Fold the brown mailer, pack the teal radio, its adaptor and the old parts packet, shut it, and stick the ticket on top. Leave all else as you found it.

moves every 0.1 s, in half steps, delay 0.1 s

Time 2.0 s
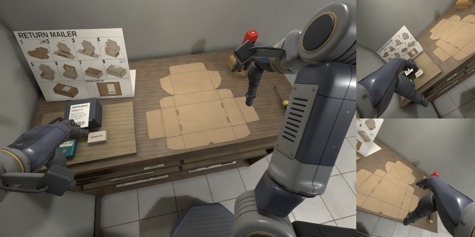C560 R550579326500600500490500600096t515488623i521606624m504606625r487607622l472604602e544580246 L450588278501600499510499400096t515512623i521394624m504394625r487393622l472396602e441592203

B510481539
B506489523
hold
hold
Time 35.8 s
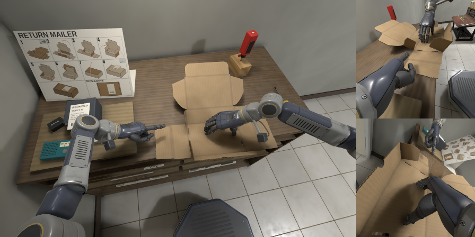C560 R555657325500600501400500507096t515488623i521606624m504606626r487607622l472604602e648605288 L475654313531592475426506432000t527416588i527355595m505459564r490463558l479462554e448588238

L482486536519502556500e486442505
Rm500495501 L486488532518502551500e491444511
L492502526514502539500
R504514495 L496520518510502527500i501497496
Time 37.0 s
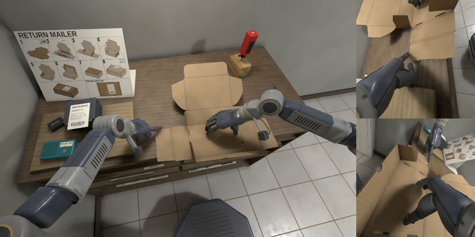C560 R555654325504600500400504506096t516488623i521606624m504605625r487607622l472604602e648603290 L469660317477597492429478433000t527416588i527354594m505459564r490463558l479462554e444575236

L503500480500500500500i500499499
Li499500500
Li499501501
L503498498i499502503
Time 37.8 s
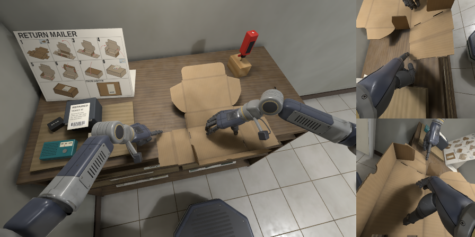C560 R556654324504600500400504504096t516488623i521606624m504606625r487607622l472604602e649603289 L469658313477597492429478433000t527416588i527356596m505459564r490463558l479462554e442573232

R513510483e508502494 L502460499i500501500e497474500
R506518491e502504496
R502522499e498506497
R500522500
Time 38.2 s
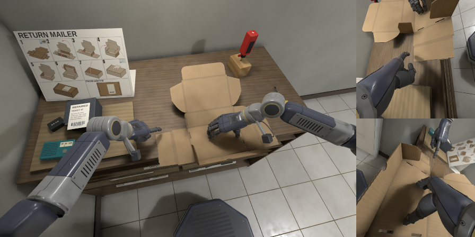C560 R557657322503600500400503500096t516488623i521606624m504605625r487607622l472604602e650604288 L469653313477597492429478433000t527416588i527357596m505459564r490463558l479462554e442570231

R503520498m500502501
hold
Rm499502502
Rm499502502
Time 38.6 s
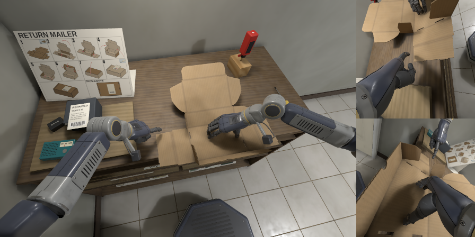C560 R558657322500600501400500501096t516488623i521606624m505605624r487607622l472604602e650605287 L469653313477597492429478433000t527416588i527357596m505459564r490463558l479462554e442570232

Rm499503502
hold
Rm498503502 L500498500
Rm498504501
Rm498504501 L498498501
R502518499
Rm498505501
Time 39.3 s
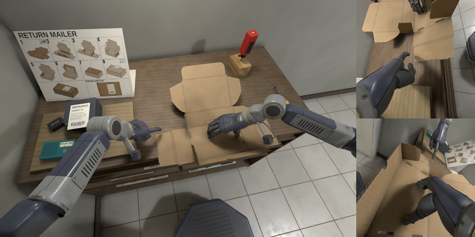C560 R558657322500600501400500500096t516488623i521606624m505605625r487607622l472604602e651605287 L469652313477597492429478433000t527416588i527357596m505459564r490463558l479462554e442570232

hold
L502502486499502488500
L506510464498506470500
Rm497505501 L507514448497510455500
Rm497506500 L509516444498510450500
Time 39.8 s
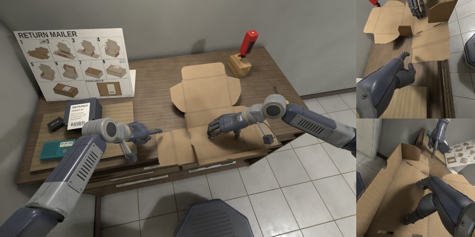C560 R558657322500600501400500500096t516488623i521606624m505605626r487607622l472604602e651605287 L470653309487599492426485435000t527416588i527357596m505459564r490463558l479462554e442575227

L516516444498510450500e514564455
L522518442496508451500e517556465
L527520438491504454500e518550470
Rm497507500 L532522432486500458500e520546466
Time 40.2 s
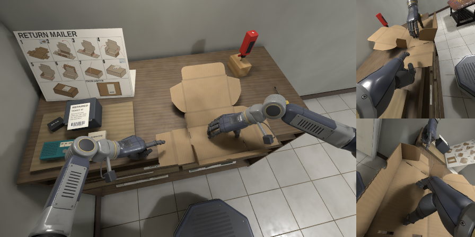C560 R558657322500600501400500500096t516488623i521606624m504605625r487607622l472604602e651605287 L476657295528595489421516440000t527416588i527357596m505459564r490463558l479462554e445592214

R500518497499500491500 L536524424480494463500e520540456
L540528416475490466500e521534447
L542530415472486468500e523530443
Rm497507500 L539532417470484470500e527530446
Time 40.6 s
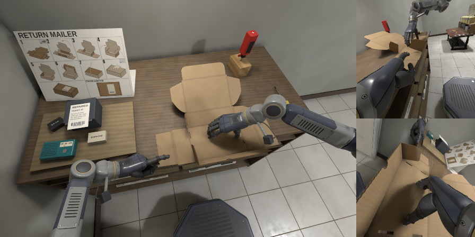C560 R558657322499600501400499500096t516488623i521606624m504606625r487607622l472604602e651605286 L484662280551583479429527434000t527416588i527357596m505459564r490463558l479462554e449599206

L522540432472482468500e529534462
L496552454475476469500
Rm497507500 L480554483478476474500
Rm497508500 L480546510485480479500
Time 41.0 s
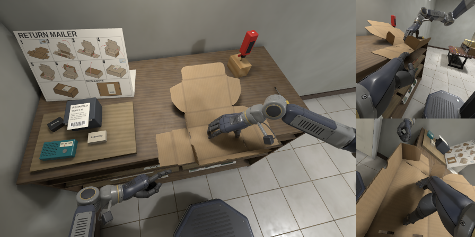C560 R558657322499600501400499500096t516488623i521606624m504606625r487607622l472604602e651605286 L489670265572564474447527419000t527416588i527357596m505459564r490463558l479462554e455606198

L489530533491488487500
R500518500 L502514550
Rm498508499 L507486550501500504500e488490528
L501456532506502515500e475466486
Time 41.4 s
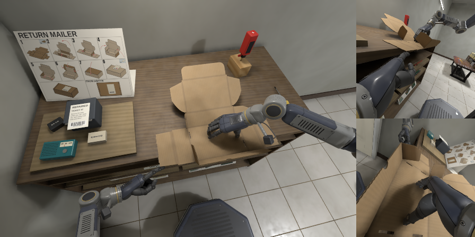C560 R558657322500600501400500500096t516488623i521606624m504606626r487607622l472604602e651605286 L487676271581553477459525413000t527416588i527357596m505459564r490463558l479462554e458612207

L495436514512506526500i500500501
Rm498503501 L495430511516512533500i499503504
Rm498502501 L499432516521516532500i500504505
Rm499501501 L507438522524518529500e474452494
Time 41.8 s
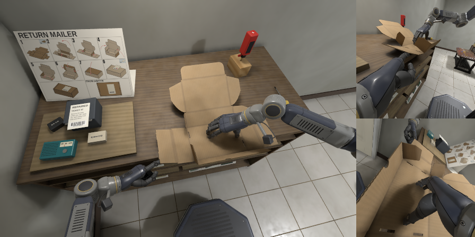C560 R558657322500600501400500500096t516488623i521606624m503610624r487607622l472604602e651605287 L486665276570568478450524417000t527416588i525358598m505459564r490463558l479462554e452603202

Rm499500501 L514442529526522528500i504500500
Rm500500501 L521446532526524526500i505496496
Rm500499501 L529454533527522520500i506493491
L535460534526520516500i505491488
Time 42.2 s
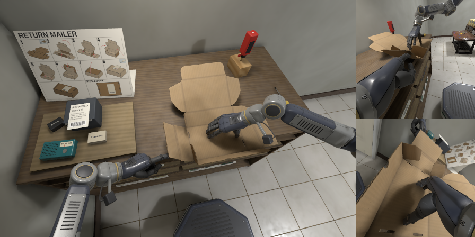C560 R557657322500600501400500500096t515488623i521606624m503610625r487607622l472604602e650605287 L488653282549585482432525431000t527416588i527361601m505459564r490463558l479462554e447594203

Rm500498502 L542466534524518512500i502491488e490486527
L549472533520516510500i498494493
Rm500497502 L554478530515514511500i493499500
L557484527512510513500i491507509
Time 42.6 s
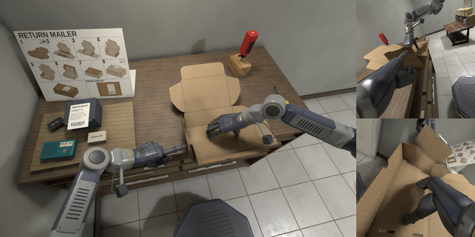C560 R557657322500600501400500500096t515488623i521606624m504609625r487607622l472604602e650605287 L498645291537593492420528448000t527416588i529350588m505459564r490463558l479462554e445591211

Rm500496502 L558488525508510514500i492508510
L558490525506510515500i496509510e491472556
Rm500495502 L546492519504506512500i502509509e493474545
L523498508i508506506
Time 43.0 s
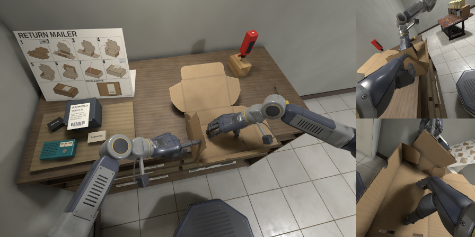C560 R557657322500600501400500501096t515488623i521606624m504609625r487607622l472604602e650605287 L510642297527596496413522455000t527416588i521360600m505459564r490463558l479462554e444587221

Rm500494502 L506500501i511501500
Li511494493
Li510491489
Rm500494502 Li503491488
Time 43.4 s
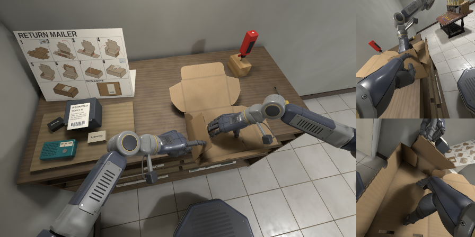C560 R557657322499600501400499500096t515488623i521606624m504608625r487607622l472604602e650605287 L511642297526597496413521455000t527416588i531361601m505459564r490463558l479462554e444587221

Li495492489
Rm500493503 Li490496495
Lt499502503i489507510m500501503r500501503l501501502
Rm500492503 L474500494t492540531i491566538m500492541r499495539l501501529
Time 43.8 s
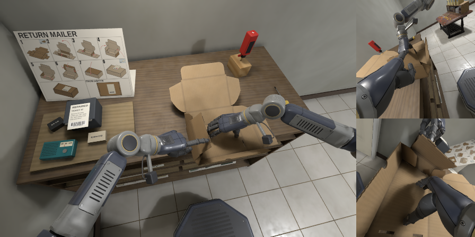C560 R557657322499600501400499501096t515488623i521606624m504608625r487607622l472604602e650605287 L511642297526597496413521456000t527416588i529350588m505459564r490463558l479462554e444587221

L432500488t488578536i494577535m499457560r495450563l498482551
L405498485t491572528i497560519m500446549r495436552l492443545e496492464
Rm500491502 L399494484t496556506i499504503m501448519r497445520l492437519e495486469
R505502496m501491502 L412476492t499529497i501477499m498475502r502477501l498458497
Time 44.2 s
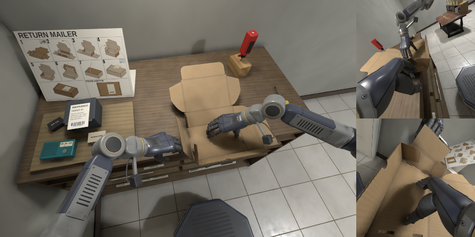C560 R557657322499600501400499500096t515488623i521606624m504608625r487607622l472604602e650605287 L499642295526597496413521455043t516482626i520423627m506425623r486423621l475442607e443587215

R505478496 L432452502500502503500t499516497i501475498m499484500r502489499l500484494
R510446500 L469440512t499507498i501483497r501492499l500492496
R517420503m500502499e513458521 L510442520500502507500e490460527
R545430507m500506498e529464506 L549456526500504510500e492460540
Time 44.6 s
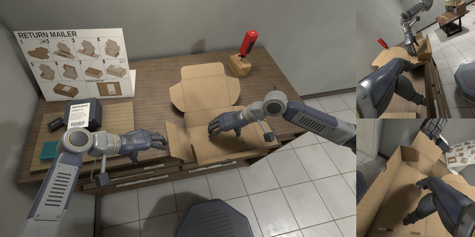C560 R558650323503600500400503500096t515488623i521606624m504600627r487607622l472604602e652600289 L484632296525597496412521456096t515511623i521396625m504395626r488395622l472398604e441580215

R579460517e546480481 L581474530502504513500r500499500e496468555
R601482523m500503499e552492467 L599486534503504515500e502472568
R608488525e550494461 L602488534502506513500e508470578
R608488525e546494461 L601486533502506513500e515468585
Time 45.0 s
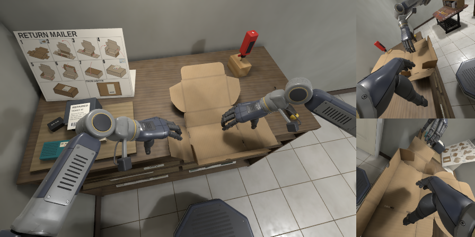C560 R573641326503600500400503500096t516488623i521606624m504606625r487607622l472604602e660597285 L498627302516599496410513459096t515512623i521394624m504394626r488393622l472395602e441574224

R607488524e541492465 L601486533503504515500e522464591
R607488524e535490470 L598488532503504515500e532462595
R605488525e530486473 L598488532502506513500e542460598
R597494528500502500500e523488478 L594498530504504512500e550468592
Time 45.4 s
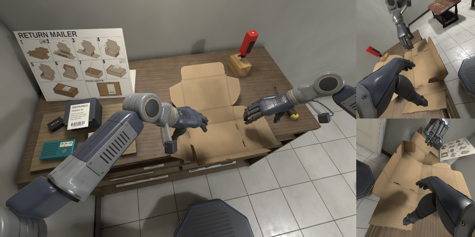C560 R599639332503600500400503500096t516488623i521606624m504606625r487607622l472604602e672595275 L522624311503600497407502463096t515512623i521394624m504394626r488393622l472395602e448563249

R588498535504508499500e517492485 L587512528504504509500e553482583
R571506547509514499500e509496491 L571538520502502506500e548504566
R553516555512520499500e502498499 L555566511e541528549
R536524563516526498500e494508502 L535588504e528546532
